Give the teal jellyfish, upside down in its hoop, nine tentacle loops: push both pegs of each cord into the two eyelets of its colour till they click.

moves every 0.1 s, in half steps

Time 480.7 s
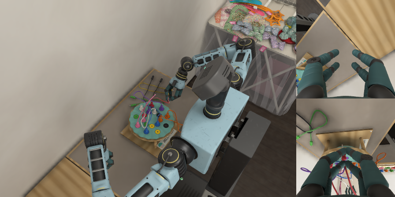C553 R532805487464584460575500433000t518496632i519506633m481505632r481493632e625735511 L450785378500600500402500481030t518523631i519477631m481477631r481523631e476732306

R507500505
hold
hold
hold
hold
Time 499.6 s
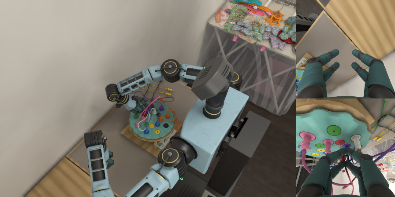C553 R494801466567574510497489599000t518496632i519506633m481505632r481493632e529737476 L450785378500600500402500481030t518523631i519477631m481477631r481523631e476732306

hold
hold
hold
hold
hold
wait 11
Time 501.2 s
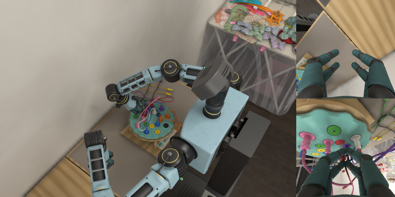C553 R494801466567574510497489599000t518496632i519506633m481505632r481493632e529737476 L450785378500600500402500481030t518523631i519477631m481477631r481523631e476732306

hold
hold
hold
hold
hold
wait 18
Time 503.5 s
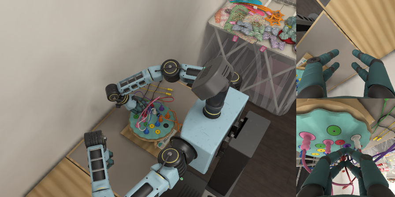C553 R494801466567574510497489599000t518496632i519506633m481505632r481493632e529737476 L450785378500600500402500481030t518523631i519477631m481477631r481523631e476732306

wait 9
R506502501
R508508501
R510512501
R510514501
R508512501
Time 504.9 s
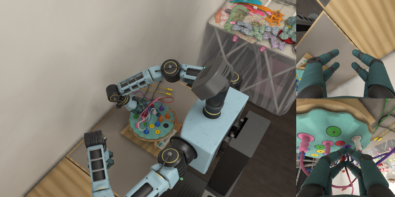C553 R495802466567574510497489599000t518496632i519506633m481505632r481493632e530738476 L450785378500600500402500481030t518523631i519477631m481477631r481523631e476732306

R504510500
hold
hold
hold
hold
hold
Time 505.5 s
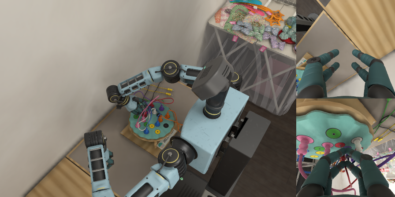C553 R495803466567574510497489599000t518496632i519506633m481505632r481493632e529739476 L450785378500600500402500481030t518523631i519477631m481477631r481523631e476732306

hold
hold
hold
hold
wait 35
R497500496494500513500t501519489i500469480m500472482r500527484
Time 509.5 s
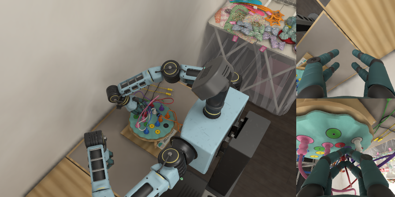C553 R495803466567574510497489599000t518496632i519506633m481505632r481493632e529739476 L450785378500600500402500481030t518523631i519477631m481477631r481523631e476732306

R491498491490500529500t501517491i500473484m500476485r500523487
R486494486487498541500t500514493i500477487m500479488r500519490
R482492486486498547500t500513494i500479489m500481490r500517492
R487494490484498548500t500512494i500481490m500483491r500515492
R493494495486498547500t500511495i500482491m500484492r500514493
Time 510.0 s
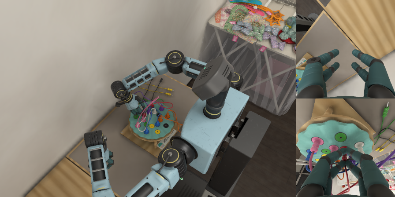C553 R492803464548587505497496600000t518496632i519506633m481505633r481493632e534733486 L450785378500600500402500481030t518523631i519477631m481477631r481523631e476732306

R498496498488498535500i500483492m500485493r500514494
R502496498t500510495i500483492r500513494
Ri500484492m500486493
Rr500513494
Rt500509496i500484493r500512495
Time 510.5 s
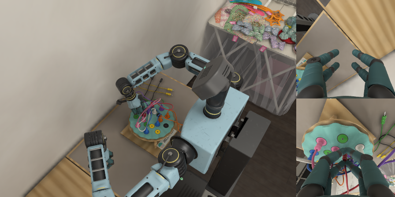C553 R491802463535594501496500600000t518496632i519506634m481506633r481492632e539730493 L450785378500600500402500481030t518523631i519477631m481477631r481523631e476732306

Ri500485493m500487494
hold
hold
hold
hold
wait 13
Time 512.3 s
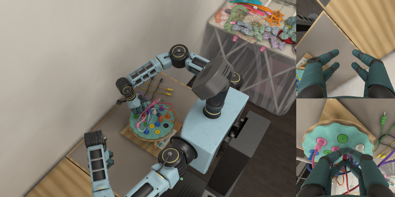C553 R491802463535594501496500600000t518496632i519507634m481506633r481492632e539730493 L450785378500600500402500481030t518523631i519477631m481477631r481523631e476732306

hold
hold
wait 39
R500508500
R498518500
R496528500
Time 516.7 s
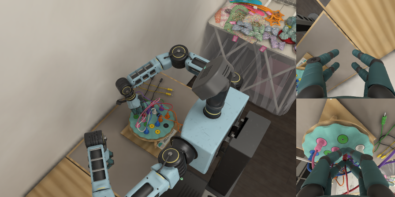C553 R491803463535594501496500600000t518496632i519507634m481506633r481492632e539730493 L450785378500600500402500481030t518523631i519477631m481477631r481523631e476732306

R496536500
R496538501
hold
R498524504
R500512504t500510496i500483492m500485494r500513495
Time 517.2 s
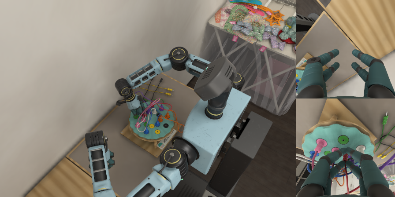C553 R491803463536593501496501600000t518496632i519507634m481507632r481492631e538732491 L450785378500600500402500481030t518523631i519477631m481477631r481523631e475732306

R501508504t500511495i500482491m500483493r500514495
Ri500481491m500482492r500516494
Rt500512494i500480490m500481491r500517493
Rt500513493i500478488m500480490r500518491
Rt500514493i500477488m500478489r500519491
Rt500512494i500480490m500482491r500516493
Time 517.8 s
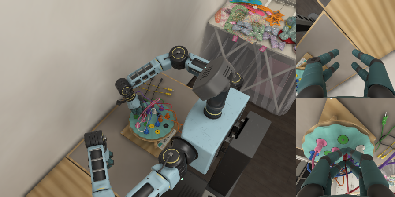C553 R490803463536593501496501600000t518496632i519506634m481507632r481492631e538731492 L450785378500600500402500481030t518523631i519477631m481477631r481523631e475732306

Rt500509496i500485493m500486494r500512496
hold
hold
hold
hold
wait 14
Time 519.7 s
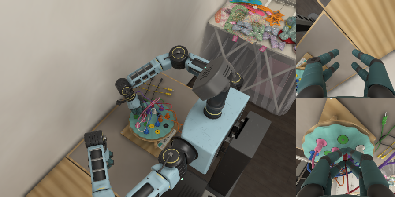C553 R490803463536593501496501600000t518496632i519507634m481507633r481492632e538731492 L450785378500600500402500481030t518523631i519477631m481477631r481523631e475732306

R502508500500500516500e516484518
R504508500501500528500e528480534
R502522498501500528500
R500536500
R498542500
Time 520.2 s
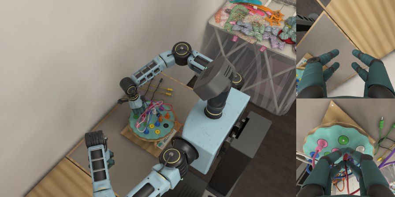C553 R491803463525597501496500600000t518496632i519507634m481507633r481493631e542728496 L450784378500600500402500481030t518523631i519477631m481477631r481523631e475732306

Ri500483492m500484493r500513495
R498526502t500511495i500482491m500482492r500514494
R500510504i500481490m500480491r500514494
R501506504t501512494i500479490m500478491r500515494
R501506504t501513494i500478489m500477490r500516493
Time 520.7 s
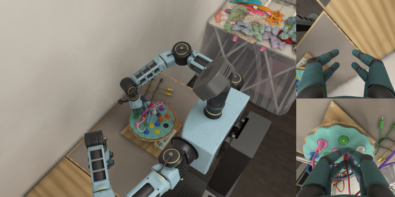C553 R491803463525597501496500600000t518496632i519506634m481508633r481493631e542728496 L450785378500600500402500481030t518523631i519477631m481477631r481523631e475732306

R502506502t500514493i500477488m500476489r500518492
Rt500515493i500476487m500476488r500519491
Rt500515492i500475486m500475487r500521490
Rt500516492i500473485m500473486r500522489
Rt500517491i500472484m500472485r500523488
Rt500518490i500471482m500471483r500524487
Ri500470481m500470482r500525485
Rt500519489i500469480m500469481r500526485
Rt500520488i500468479m500468480r500528484
Ri500467478m500467479r500529483
Rt500521488i500466477m500466478r500530482
Rt500521487i500465476m500465477r500531481
Rt500522487i500464475m500464476r500531480
Rt501523486i500463474m500463475r500532479
Rt501523485i500462472m500462473r500533477
Rt500524484i500461471m500462472r500534476
Rt500525484i500460470m500461471r500535475
Rt500525484i500460469m500460470r500536474
Rt500526483i500459468m500459469r500537473
Rt500526482i500458466m500458467r500538472
Rr500538471
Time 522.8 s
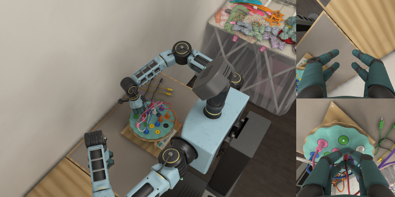C553 R491803463524597501496500600000t518497631i519506634m481507633r481493631e542728497 L450785378500600500402500481030t518523631i519477631m481477631r481523631e476732306

R500504502t500519487i500466475m500466476r500530479
R500500502t500503496i500487490m500487491r500511493
R500496502t500490500i500506497m500505497r500494499
R502494500t501489500i500509498m500508498r500491500
R502492500m500508499r500490501
